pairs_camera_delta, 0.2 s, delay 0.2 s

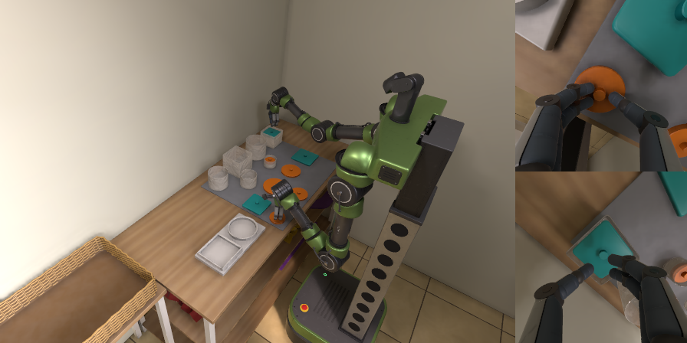R 93 -302 2076, -5 78 62, 34 60 -72, 20, tips 0 -19 145, 12 18 146, -12 19 147. L 99 209 1625, -5 78 63, 8 -62 78, 21, tips 0 19 145, 12 -18 146, -12 -18 146. Base. Camera 2009, 5 -78 -63

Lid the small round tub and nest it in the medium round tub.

R: position x=-1 y=+0 z=+1 grip=-1 thumb thumb_x=+0 thumb_y=+0 thumb_z=+0 index index_x=+0 index_y=+0 index_z=+0 middle middle_x=+0 middle_y=+0 middle_z=+0 | L: position x=+0 y=+3 z=+2 rotation rx=+0.0 ry=+0.2 rz=-0.2 grip=-21 thumb thumb_x=+0 thumb_y=-6 thumb_z=+0 index index_x=+0 index_y=+5 index_z=+0 middle middle_x=+0 middle_y=+7 middle_z=+0 | base forward=+0 left=+0 turn_left=+0.0
